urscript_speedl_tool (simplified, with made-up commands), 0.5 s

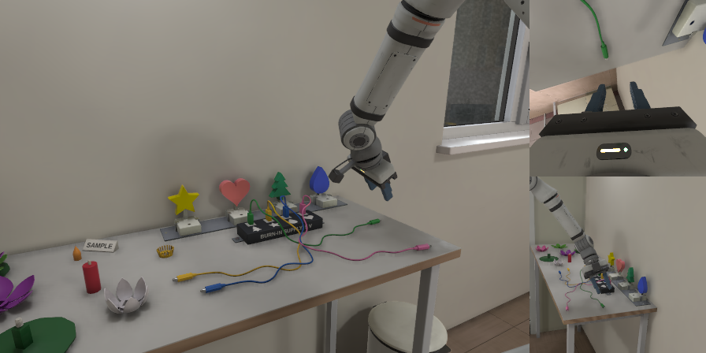R 292 247 799, 44 76 48, -45 -28 85, 44. Camera 339, -1 25 97, 100 2 0

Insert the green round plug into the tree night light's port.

speedl(in_tool([0.059, -0.023, 0.070, 0.40, -0.21, -0.25]), a=5)
rq_move(153)
